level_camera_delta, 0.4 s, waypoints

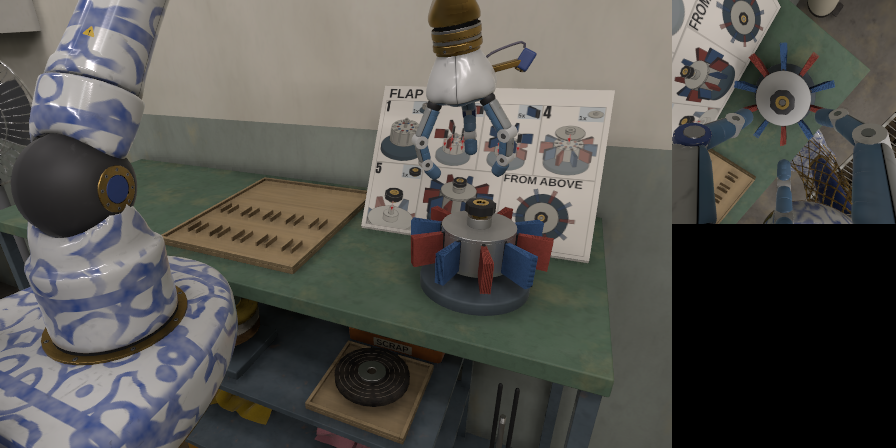R 176 197 611, 18 98 7, -34 13 -93, 80, tips 0 -48 147, 41 24 147, -42 24 147. Base. Camera 411, -2 43 90, 100 5 0

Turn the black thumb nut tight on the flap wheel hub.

R477474491488427479501t500500500i500500500m500500500 B500500500
